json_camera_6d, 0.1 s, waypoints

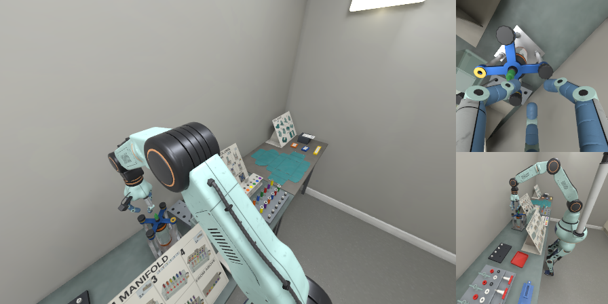R -350 233 644, -4 83 55, -84 -32 43, 39, tips 0 -27 146, 24 14 146, -24 14 147. Base. Camera 804, 0 -85 -53
{"arm": {"position": [-0.350, 0.233, 0.644], "rotation": [-0.535, 0.449, -0.716, -0.844, -0.320, 0.430], "gripper": 0.039, "thumb": [0.000, -0.027, 0.146], "index": [0.024, 0.014, 0.146], "middle": [-0.024, 0.014, 0.147]}, "base": [0.000, 0.000, 0.000]}

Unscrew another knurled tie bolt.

{"arm": {"position": [-0.378, 0.245, 0.640], "rotation": [-0.667, 0.394, -0.632, -0.745, -0.359, 0.562], "gripper": 0.039, "thumb": [0.000, -0.028, 0.146], "index": [0.025, 0.015, 0.146], "middle": [-0.024, 0.014, 0.147]}, "base": [-0.001, 0.000, 0.000]}
